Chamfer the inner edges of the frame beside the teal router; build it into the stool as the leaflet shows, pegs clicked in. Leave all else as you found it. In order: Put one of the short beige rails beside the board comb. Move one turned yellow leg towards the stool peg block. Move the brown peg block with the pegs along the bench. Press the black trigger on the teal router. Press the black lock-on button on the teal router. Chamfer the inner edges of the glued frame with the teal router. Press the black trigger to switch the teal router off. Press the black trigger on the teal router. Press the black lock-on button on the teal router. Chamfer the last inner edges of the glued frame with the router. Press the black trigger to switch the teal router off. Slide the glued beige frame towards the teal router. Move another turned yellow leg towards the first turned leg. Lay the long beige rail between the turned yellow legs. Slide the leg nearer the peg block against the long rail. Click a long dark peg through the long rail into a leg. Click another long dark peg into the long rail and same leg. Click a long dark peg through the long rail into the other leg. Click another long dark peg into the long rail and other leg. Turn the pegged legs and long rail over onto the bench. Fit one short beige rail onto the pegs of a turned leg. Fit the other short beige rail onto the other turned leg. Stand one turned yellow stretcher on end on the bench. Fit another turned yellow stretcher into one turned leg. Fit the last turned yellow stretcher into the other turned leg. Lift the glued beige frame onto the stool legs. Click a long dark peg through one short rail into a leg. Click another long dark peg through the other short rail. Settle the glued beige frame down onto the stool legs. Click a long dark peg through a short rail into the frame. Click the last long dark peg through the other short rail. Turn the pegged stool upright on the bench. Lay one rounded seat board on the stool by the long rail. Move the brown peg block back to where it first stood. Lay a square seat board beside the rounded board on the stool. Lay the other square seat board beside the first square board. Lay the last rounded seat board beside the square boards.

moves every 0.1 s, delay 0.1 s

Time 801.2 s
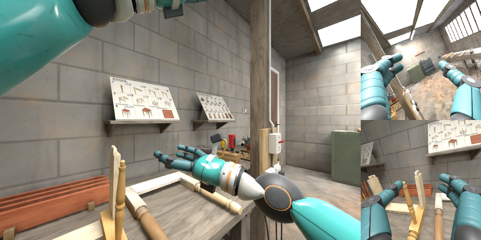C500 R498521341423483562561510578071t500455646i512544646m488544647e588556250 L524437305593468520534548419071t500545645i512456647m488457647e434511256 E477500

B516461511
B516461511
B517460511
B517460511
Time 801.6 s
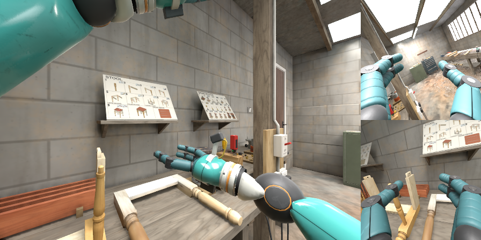C500 R498521341423483562561510578071t500455646i512544646m488544647e588556250 L524437305593468520534548419071t500545645i512456647m488457647e434511256 E477500

B516460511
B516460511
B516461511
B516461511
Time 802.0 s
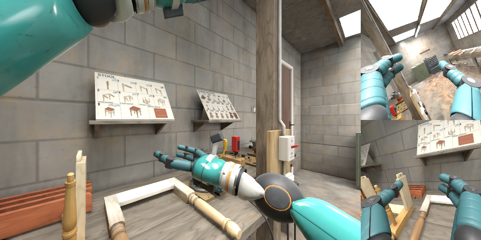C500 R498521341423483562561510579071t500455646i512544646m488544647e588556250 L524437305593468520534548419071t500545645i512456647m488457647e434511256 E477500

B516462511
B516463510
B515464510
B515464510
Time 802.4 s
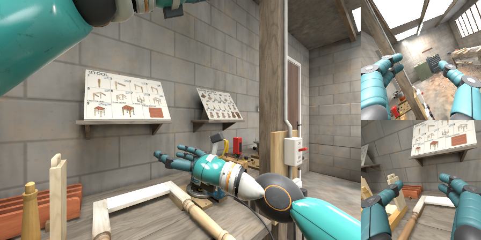C500 R498521341423483562561510578071t500455646i512544646m488544647e588556250 L524437305593468520534548419071t500545645i512456647m488457647e434511256 E477500

B515465510
B514466509
B513467509
B513468509
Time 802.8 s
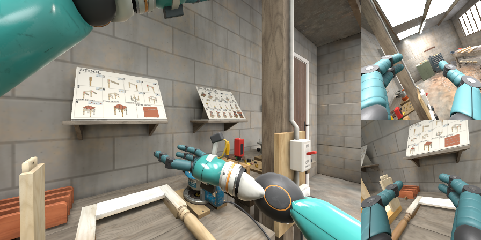C500 R498521341423483562561510578071t500455646i512544646m488544647e588556250 L524437305593468520534548419071t500545645i512456647m488457647e435511256 E477500

L500500499 B513470509
B512471508
B511472507
B511474507
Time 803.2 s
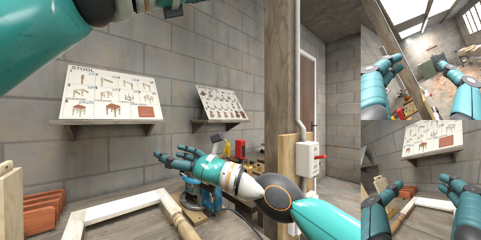C500 R498521341423483562561510578071t500455646i512544646m488544647e589556250 L524437305593468520534548419071t500545645i512456647m488457647e435511256 E477500

B510476507
B509478506
B509480506
B508481505
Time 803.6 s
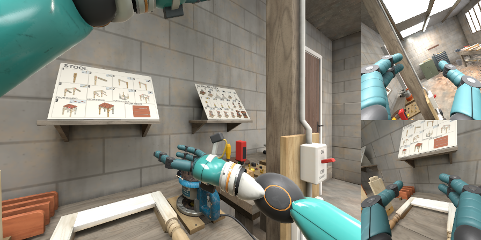C500 R498521341423483562561510579071t500455646i512544646m488544647e589556251 L524437305593468520534548419071t500545645i512456647m488457647e435511256 E477500

B507482505
B506485504
B505487504
B504489503
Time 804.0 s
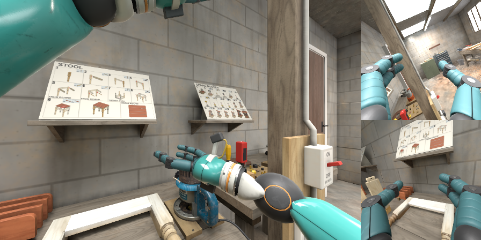C500 R498521341423483562561510579071t500455646i512544646m488544647e589556251 L524437305593468520534548419071t500545645i512456647m488457647e435511257 E477500

B504491503
B503493502
B502495501
hold
